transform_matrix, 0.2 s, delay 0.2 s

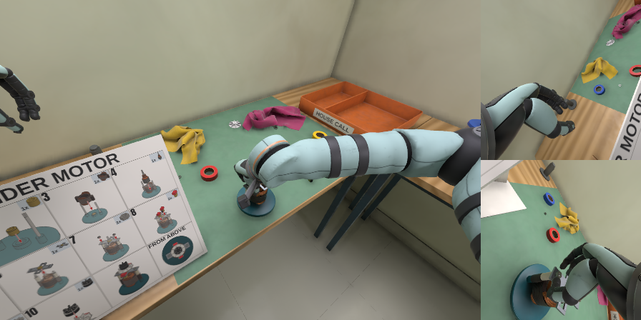R 509 -71 93, 9 -18 -98, 88 48 -1, 10, tips 15 23 90, 14 56 92, 5 36 62. L 483 307 327, 0 0 -100, -99 -12 0, 23, tips 13 -22 104, 20 -57 105, 5 -57 106. Base. Camera 175 -8 506, 72 -8 -69, -10 -99 2
right matrix: -0.473 0.877 0.088 0.509 0.857 0.481 -0.184 -0.071 -0.203 -0.012 -0.979 0.093; gripper: 0.010; thumb: 0.015 0.023 0.090; index: 0.014 0.056 0.092; middle: 0.005 0.036 0.062
left matrix: 0.120 -0.993 0.000 0.483 -0.993 -0.120 0.001 0.307 -0.001 0.000 -1.000 0.327; gripper: 0.023; thumb: 0.013 -0.022 0.104; index: 0.020 -0.057 0.105; middle: 0.005 -0.057 0.106
base: 0.000 0.000 0.000

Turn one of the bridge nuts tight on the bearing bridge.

right matrix: -0.950 0.247 0.192 0.511 0.243 0.969 -0.048 -0.068 -0.198 0.001 -0.980 0.093; gripper: 0.011
left matrix: 0.121 -0.993 -0.001 0.483 -0.993 -0.121 0.001 0.307 -0.001 0.001 -1.000 0.327
